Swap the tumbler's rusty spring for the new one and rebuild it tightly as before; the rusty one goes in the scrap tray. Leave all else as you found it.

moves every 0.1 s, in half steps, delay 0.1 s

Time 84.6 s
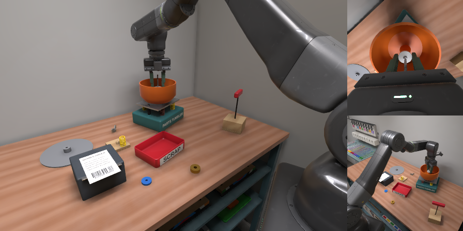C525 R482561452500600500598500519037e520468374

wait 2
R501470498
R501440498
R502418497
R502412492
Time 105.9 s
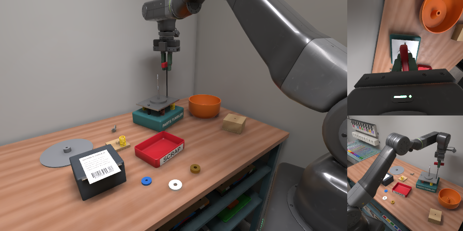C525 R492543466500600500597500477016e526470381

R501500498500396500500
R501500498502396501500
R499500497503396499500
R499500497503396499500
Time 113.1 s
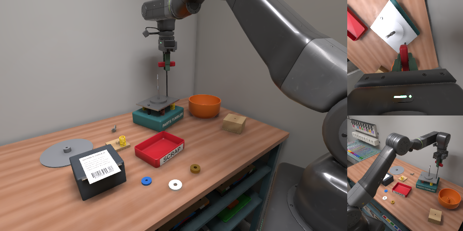C525 R492543466500600500460500591016e526470381

R499500497502394501500
R499500497500394500500
R499500497500394500500
R501500498502394501500
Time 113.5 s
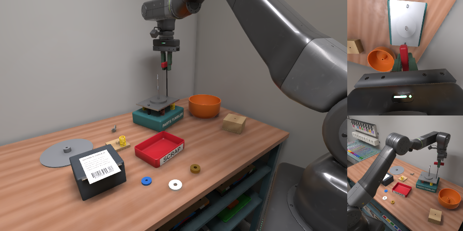C525 R492543466501600500403501524016e526470381

R502498497502402501500
R501492498500444500500
R499486497500496500500
R499486497502548501500
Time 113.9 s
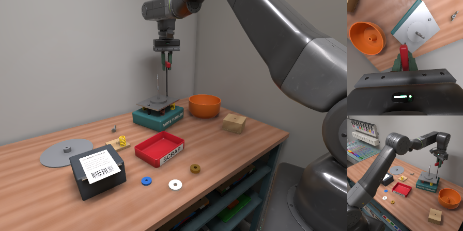C525 R492542466500600500404500471016e526470380

R500492496502586501500
R500498496500602500500
R499500497500606500500
R501500498500606500500
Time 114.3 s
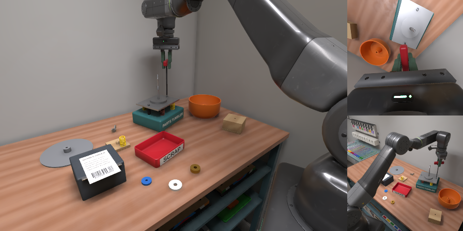C525 R491541466500600500406500535016e526470380

R502498497500604500500
R502496497500604500500
R499496497500604500500
R499498497500604500500
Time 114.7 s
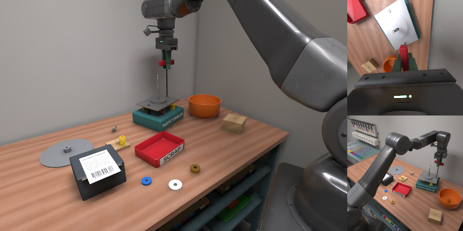C525 R492541466500600500460500592016e526470380

R499500497500604500500
R501498498502606501500
R501498498502606501500
R502496497500604500500
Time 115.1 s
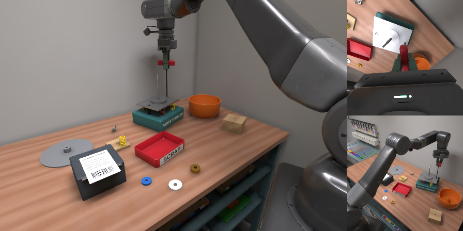C525 R491541466500600501539499592016e526470380

R502498497499604502500
R501498498500604500500
R501498498500606500500
R499498497502606501500
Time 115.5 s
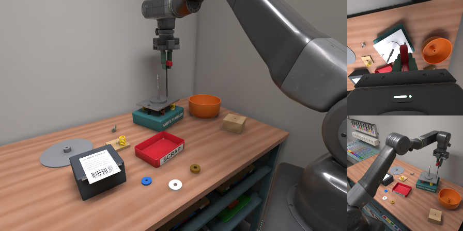C525 R492541466500600500589500546016e526470381

R500496496502604501500
R500496496500604500500
R502498497500606500500
R501500498500606500500
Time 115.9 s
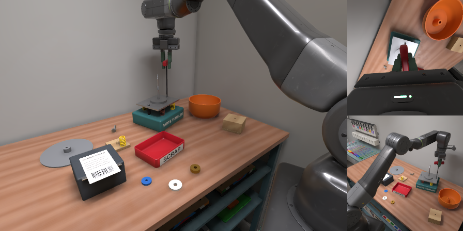C525 R491541466500600500591500458016e526470380

R502498497502604501500
R502498497502604501500
R502496497502604501500
R500498496500604500500
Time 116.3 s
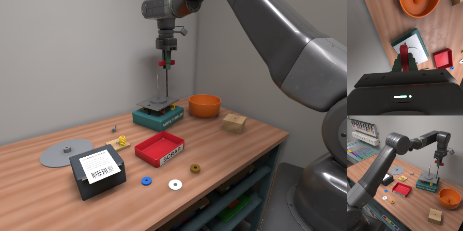C525 R492541466500600500542500409016e526470380

R500500496499598502500
R499504497500560500500
R501508498500520500500
hold
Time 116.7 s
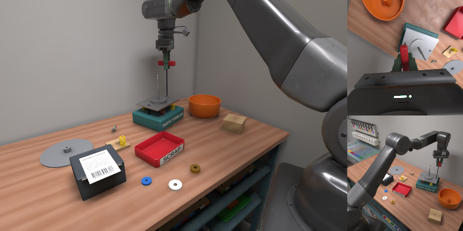C525 R492542466500600500478500402016e526470380

R502502497502500501500
hold
hold
R500500500500456500500
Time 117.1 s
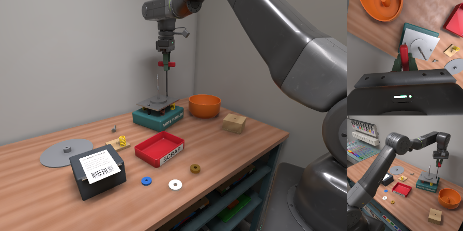C525 R492543466500600500476500403016e526470380

R500500500501410498500
R501500498501394498500
R501500498502392501500
R501500498500392500500
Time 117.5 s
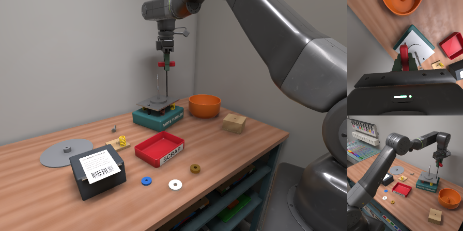C525 R492542466500600500539500408016e526470381

R499500497501394498500
R499500497503394499500
R501500498502392501500
R501500498500392500500
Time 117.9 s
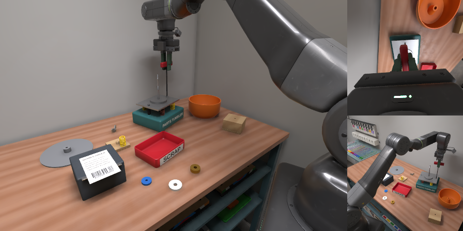C525 R492542466500600500594500465016e526470381

R500500500501392498500
R499500497503392499500
R501500498502394501500
R501500498502394501500
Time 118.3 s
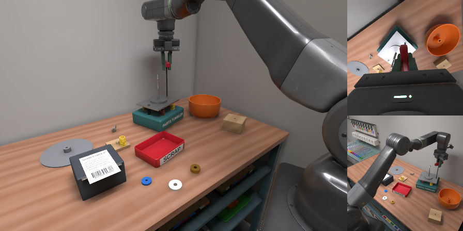C525 R492542466500600500594500535016e526470381

R499500497502394501500
R499500497503392499500
R499500497503392499500
R499500497500392500500
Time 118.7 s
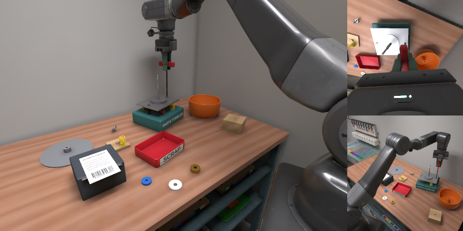C525 R492542466500600500530500596016e526470380

R499500497500394500500
R499500497502394501500
R499500497502392501500
R499500497500392500500
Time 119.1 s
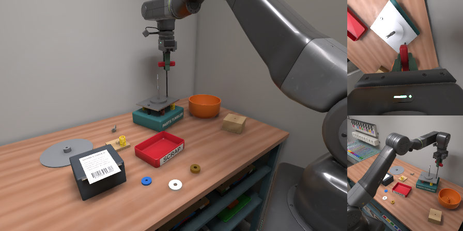C525 R492542466500600500451500587016e526470380

R499500497500394500500
R501500498502394501500
R502500497502394501500
R501500498500394500500
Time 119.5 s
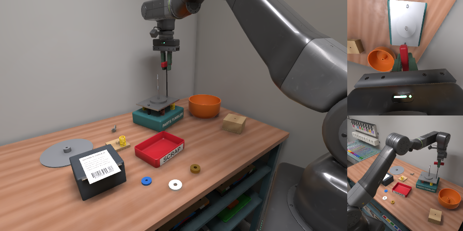C525 R492542466500600500403500524016e526470380

R501498498500402500500
R501492498500444500500
R500486496502494501500
R500486496502548501500
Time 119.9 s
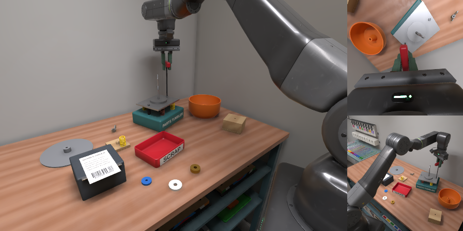C525 R492542466500600500404500471016e526470380

R500492496502588501500
R499498497500602500500
R499500497500604500500
R501500498500604500500
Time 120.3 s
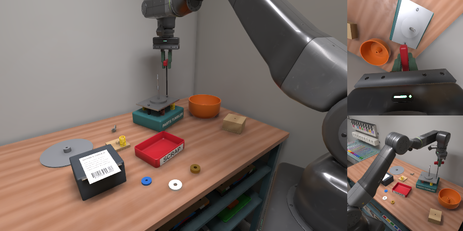C525 R491541466500600500406500535016e526469380

R501498498500604500500
R501498498500606500500
R500498496500606500500
R500496496500604500500
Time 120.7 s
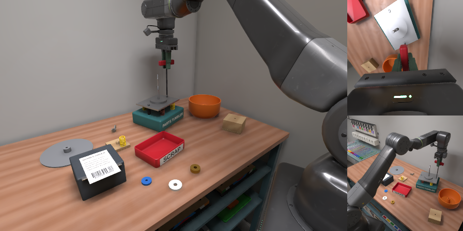C525 R491541466500600500451500587016e526470380

R499496497500604500500
R501498498500604500500
R501498498502604501500
R501498498502606501500
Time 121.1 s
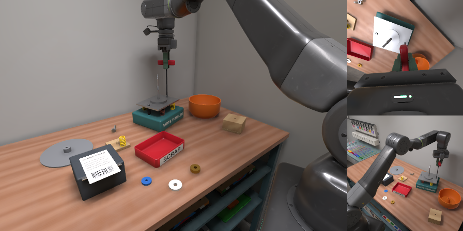C525 R491541466501600500538500592016e526470380

R502498497500606500500
R502498497499604502500
R499498497502604501500
R501496498500606500500
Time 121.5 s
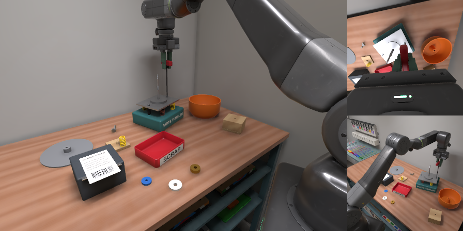C525 R492541466500600500589500546016e526470380

R500498496500606500500
R502498497502604501500
R501496498502604501500
R502498497500604500500
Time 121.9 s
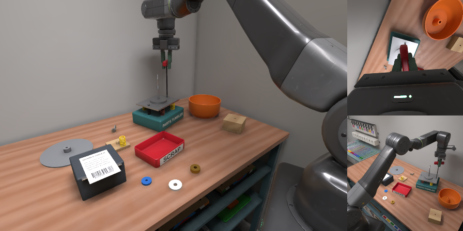C525 R492541466500600501591500458016e526470380

R500500496499606502500
R499498497502606501500
R502496497500604500500
R502498497500604500500
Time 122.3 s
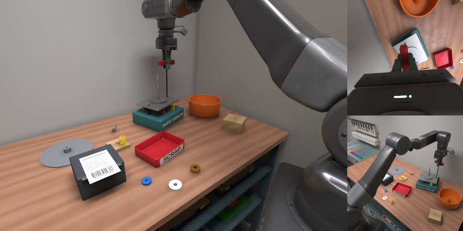C525 R492541466500600500532500405016e526470380

R502500497500598500500
R500504496502560501500
R500508496502520501500
R502506497
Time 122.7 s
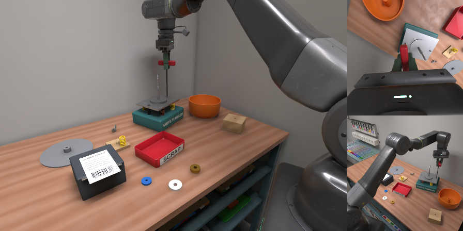C525 R492542466500600500477500403016e526469380

hold
hold
hold
R501500498501454498500
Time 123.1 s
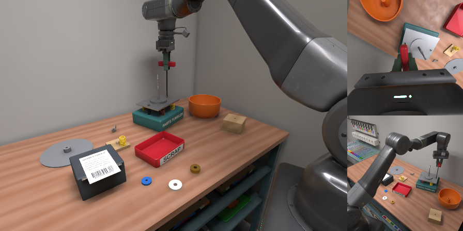C525 R492542466500600500476500403016e526470380

R498500499501410498500
R500500500501396498500
R501500498500392500500
R501500498500392500500
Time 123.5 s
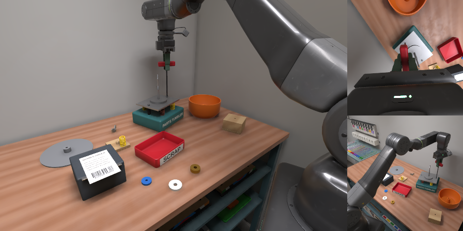C525 R492542466500600500538500408016e526470381

R501500498503392499500
R499500497503392499500
R501500498501392498500
R500500500500394500500
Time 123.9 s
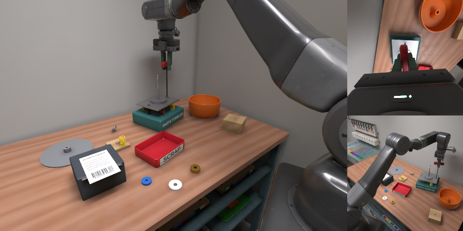C525 R492542466500600500594500465016e526470380

R501500498502394501500
R499500497503392499500
R499500497503392499500
R499500497500394500500
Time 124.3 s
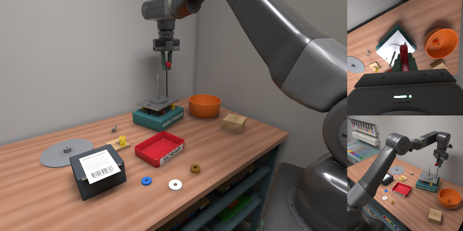C525 R491542466500600500585500553016e526470381

R501500498502394501500
R499500497502392501500
R499500497502392501500
R499500497500394500500
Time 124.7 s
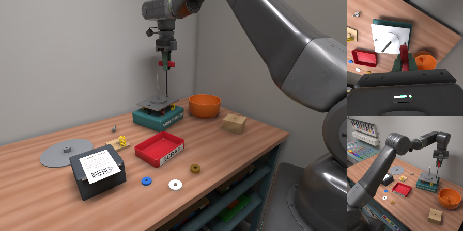C525 R492542466500600500519500598016e526470381

R499500497502394501500
R499500497502394501500
R499500497502394501500
R499500497500394500500
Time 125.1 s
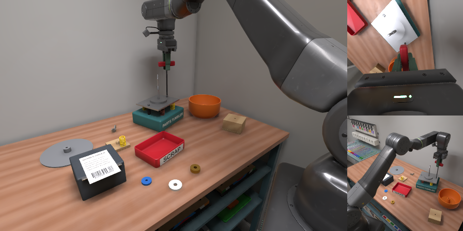C525 R492542466500600500442500582016e526470380

R499500497500394500500
R499500497502394501500
R502500497502394501500
R501500498500394500500
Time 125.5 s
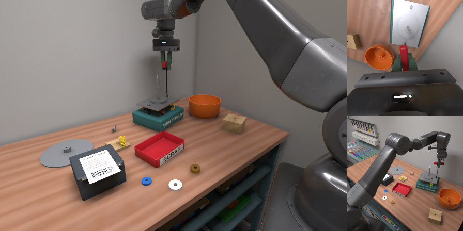C525 R492542466500600500401500514016e526470380

R501498498500402500500
R501492498500444500500
R500486496502496501500
R500486496502550501500
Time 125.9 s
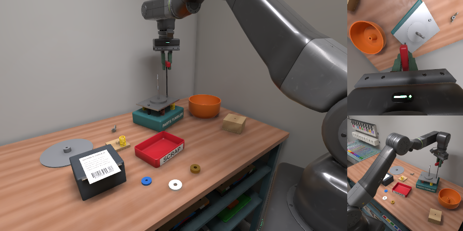C525 R492542466500600500404500471016e526470381

R500492496502588501500
R501498498500602500500
R501500498500604500500
R499500497500604500500
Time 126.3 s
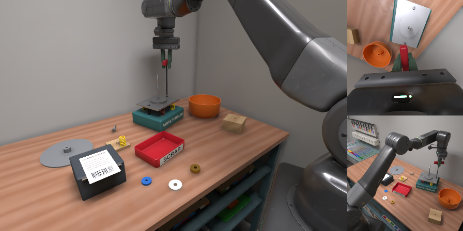C525 R492541466500600500410500544016e526470380

R500498496500604500500
R500496496500604500500
R499496497500606500500
R501498498500606500500
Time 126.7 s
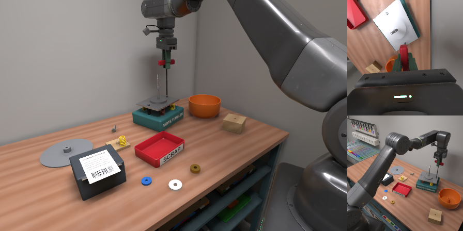C525 R491540466500600500469500595016e526470380

R501500498500604500500
R501498498502604501500
R499496497502606501500
R500496496500606500500
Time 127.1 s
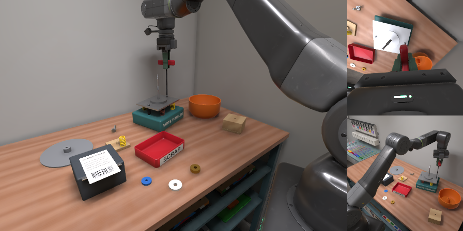C525 R491541466500600500548499588016e526470380

R502498497499604502500
R501498498502604501500
R501498498500604500500
R500498496500604500500
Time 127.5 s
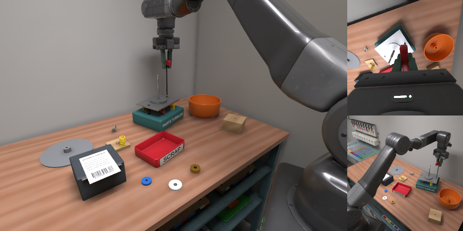C525 R491541466500600500596500527016e526470380

R501498498500606500500
R501496498502606501500
R502498497502604501500
R502498497500604500500
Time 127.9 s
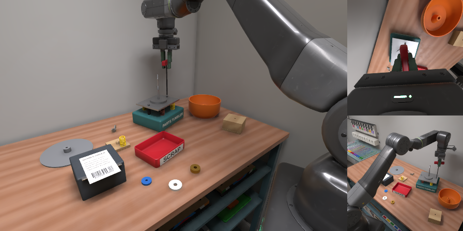C525 R492541466500600500586500449016e526470380

R502498497499606502500
R499500497502606501500
R500496496502604501500
R501498494500604500500
